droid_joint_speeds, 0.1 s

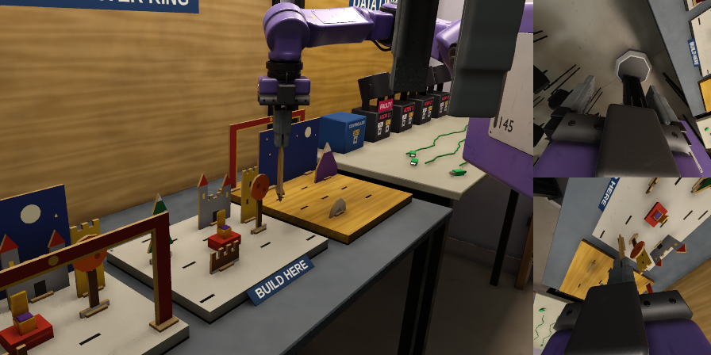R joints 144 80 38 123 64 106 94, 405 -343 1054, -1 -1 -100, 100 2 -1, 3. L joints 151 57 62 119 88 120 -164, 369 210 1241, 0 0 -100, 0 -100 0, 94. Torso joints 821. Base. Camera 522 531 1283, -10 -94 -33, -100 9 4

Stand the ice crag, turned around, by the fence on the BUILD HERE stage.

[-0.40, -0.55, 0.22, -0.32, 0.39, -0.43, 0.92, 1.00, 0.00, 0.01, 0.00, 0.00, 0.00, 0.00, 0.00, 0.00, 0.001, 0.000, 0.000, 0.00]
